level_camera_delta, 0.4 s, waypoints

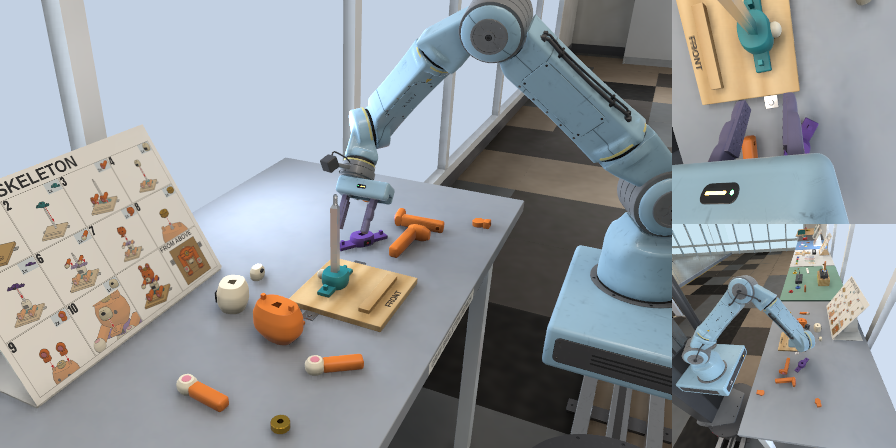R 13 516 1055, -26 78 -57, -90 1 43, 39. Camera 599, 0 44 90, 100 0 0

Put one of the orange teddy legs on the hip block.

R575506626484492509497
